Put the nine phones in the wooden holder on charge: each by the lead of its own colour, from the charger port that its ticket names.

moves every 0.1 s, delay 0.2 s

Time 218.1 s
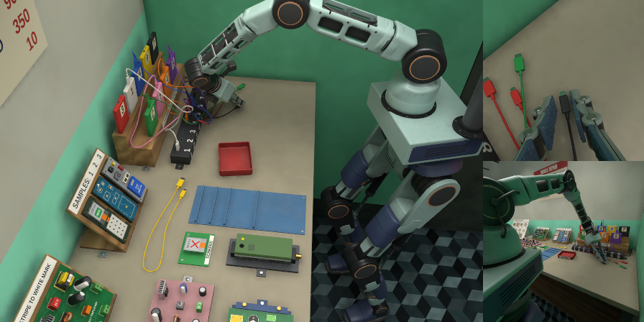C545 R499751573541577550577500437022e535639525

R500506500
R501506500
R500500500
hold
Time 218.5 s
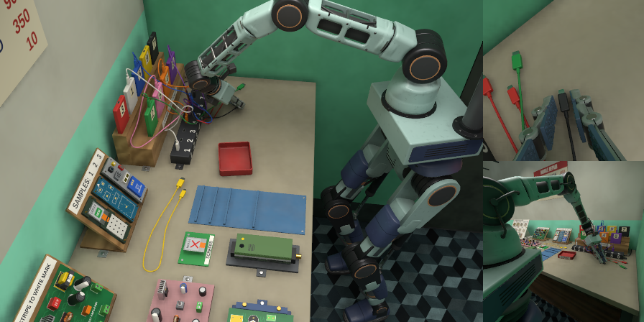C545 R499753573541577550577500437022e534641525

hold
hold
hold
hold
R501501500
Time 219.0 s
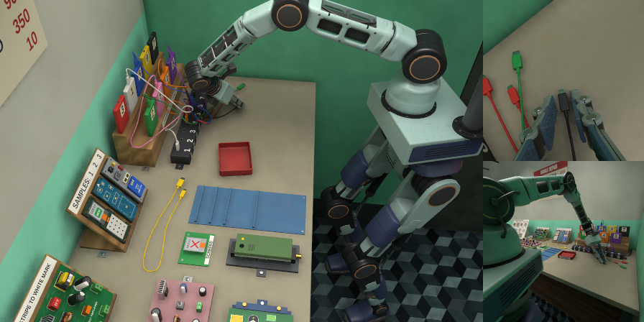C545 R499753573541577550578500437022e534640525

R501502500501500500478
hold
R499502501
hold
hold
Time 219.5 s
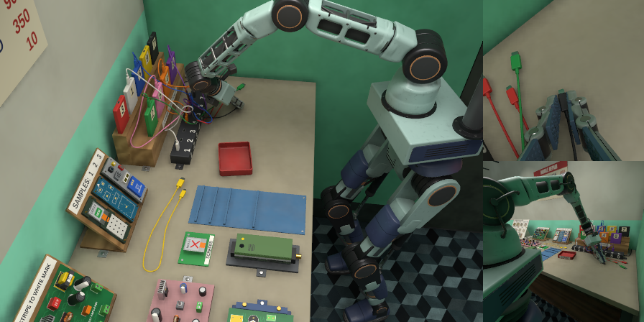C545 R500753573541576550577500437012e534640525

R500502501500500501500
R500501501
R500496501
R500490501
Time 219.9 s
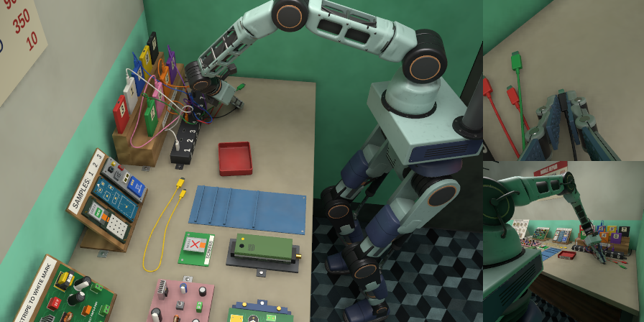C545 R499753573540577550577500437011e534640525

R500482500
R500479500
R499486500
R500495500
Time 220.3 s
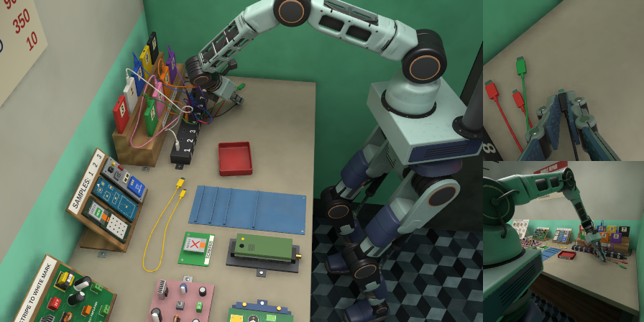C545 R499748573540577550578501437011e535637525

hold
hold
R499489500500501502500
R496476502499502505500
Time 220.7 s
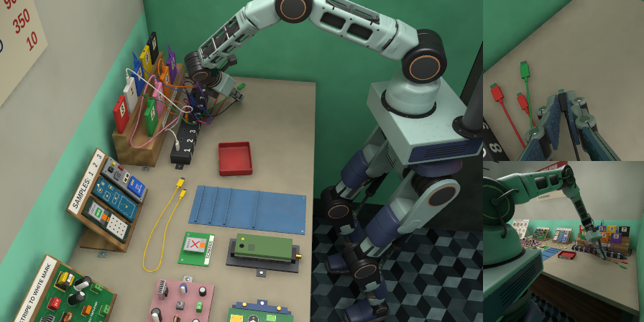C545 R499746573540577550577501437011e536634525

R490465507497504512500
R484462513495507518500
R478462518494509522500
R473464519493510523500
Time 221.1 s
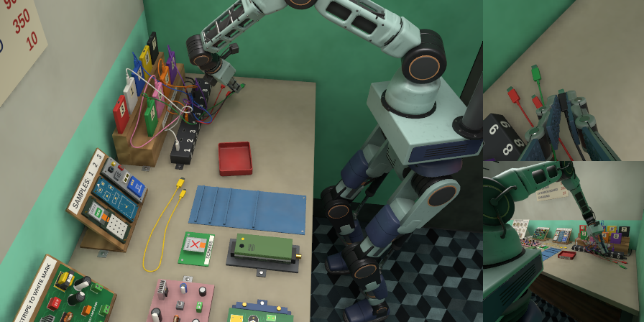C545 R496735575532582547574509433011e540626526

R471467520492510523500
R469469521492510523500
R466471521491511524500
R464473520491511524500
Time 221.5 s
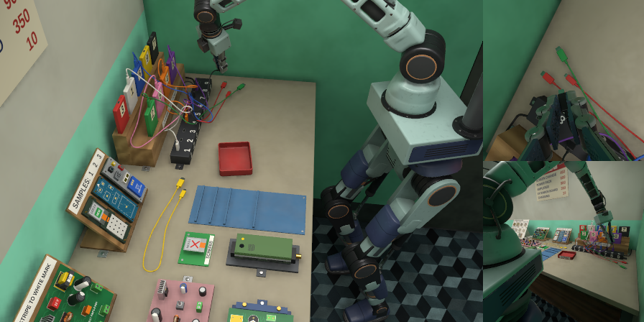C545 R485720583508594534557524422011e551612534

R463475519491511524500
R460476518490512525500
R460476517489512525500
R460477516489511524500
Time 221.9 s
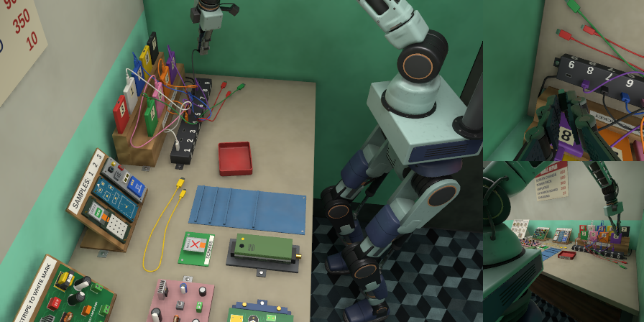C545 R469708592479595523533529410011e558609543

R459476514489511524500
R458477512489511523500
R457477511489510524500
R458481510488509523500
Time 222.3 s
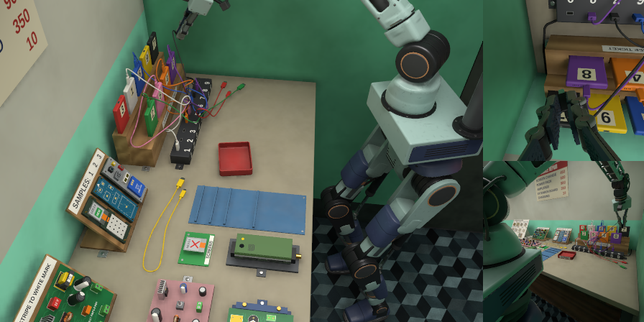C545 R452697599450586514508521402011e562610552

R464491509489508520500
R471503506491506516500
R481515503495503510500
R491521501498501504500
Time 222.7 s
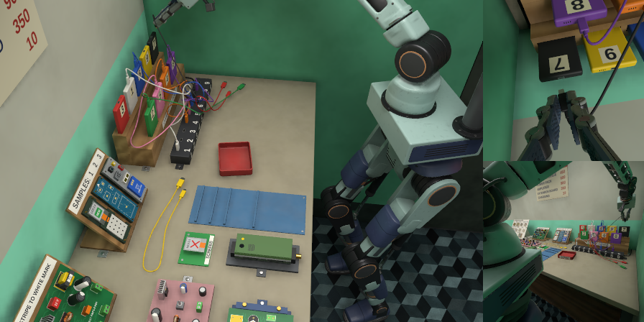C545 R437690603430571510492506401011e562617560

R496515499
hold
R500501499500500500500
hold
